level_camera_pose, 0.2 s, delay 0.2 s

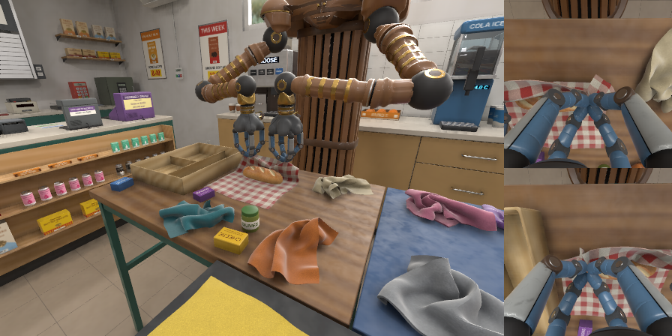R -14 298 961, 4 100 6, 19 5 -98, 4, tips 0 -14 176, 11 0 174, 0 9 173, -12 1 175. L 130 293 869, 4 100 6, 98 -5 19, 5, tips 0 13 175, 10 0 173, 0 -11 174, -9 1 173. Base. Camera 391, -1 36 93, 100 2 0
R496574490504600506519505402004t500500500i500500500m500500500r500500500 L532573467504600506598495519005t500500500i500500500m500500500r500500500 B500500500

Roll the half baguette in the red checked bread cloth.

R493574486513597519521516403000t500509495i488500493m500489493r513500493 L529574462512598518597485518000t500493496i490500494m500511493r509499494
